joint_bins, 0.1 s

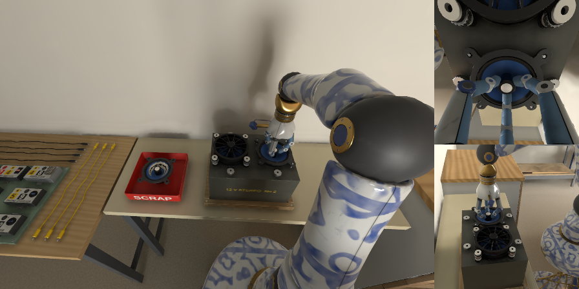R joints 14 15 12 102 -5 65 29, 482 -29 205, -1 -2 -100, 88 -48 0, 25, tips 0 -20 146, 17 11 146, -18 11 146. Torso joints 487. Base. Camera 21 155 711, 69 4 -73, 5 -100 0

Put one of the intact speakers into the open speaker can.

128 128 128 128 128 128 128 18 128 128 128 128 128 128 128 128 128 128 128 128 128
